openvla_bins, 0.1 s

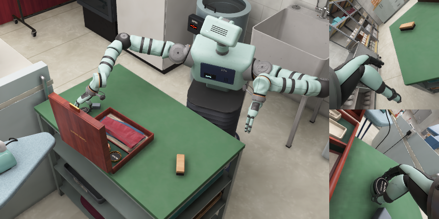R -422 7 1878, -4 74 67, -96 16 -23, 49, tips 13 7 105, 18 70 106, 3 68 105. L 398 66 1686, -3 74 68, 34 -63 70, 81, tips 13 11 103, 18 -89 104, 3 -90 105. Base. Camera 2100, 4 -74 -67

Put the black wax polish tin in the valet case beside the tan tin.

128 128 128 128 128 128 151 128 126 128 128 127 128 128 130 128 128 128 128 128 128 128 254 128 128 128 128 128 128 128 128 128 128 128 128
